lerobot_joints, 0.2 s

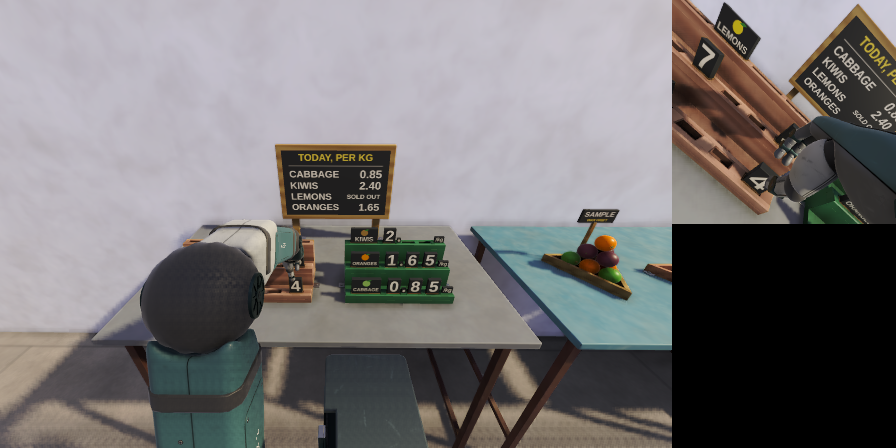R joints 90 11 109 17 0, 71 -560 118, -1 -11 -99, 0 -99 11, 27, tips 16 26 125, 24 68 126, 7 68 125. Torso joints 491. Base. Head -90 28. Camera -60 82 630, 0 -88 -47, -100 0 0
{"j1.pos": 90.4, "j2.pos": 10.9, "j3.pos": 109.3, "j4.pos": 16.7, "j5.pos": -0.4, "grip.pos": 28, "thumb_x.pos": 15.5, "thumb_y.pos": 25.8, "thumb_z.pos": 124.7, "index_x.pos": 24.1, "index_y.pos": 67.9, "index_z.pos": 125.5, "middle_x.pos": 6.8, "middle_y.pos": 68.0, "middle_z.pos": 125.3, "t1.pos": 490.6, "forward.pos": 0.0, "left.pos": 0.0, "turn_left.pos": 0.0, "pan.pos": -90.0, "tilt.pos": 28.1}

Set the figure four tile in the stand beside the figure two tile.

{"j1.pos": 90.6, "j2.pos": 13.4, "j3.pos": 110.5, "j4.pos": 12.9, "j5.pos": -0.3, "grip.pos": 19, "thumb_x.pos": 15.5, "thumb_y.pos": 31.2, "thumb_z.pos": 124.6, "index_x.pos": 24.0, "index_y.pos": 62.0, "index_z.pos": 125.5, "middle_x.pos": 6.8, "middle_y.pos": 63.1, "middle_z.pos": 125.3, "t1.pos": 490.6, "forward.pos": 0.2, "left.pos": 0.0, "turn_left.pos": 0.0, "pan.pos": -90.0, "tilt.pos": 28.1}
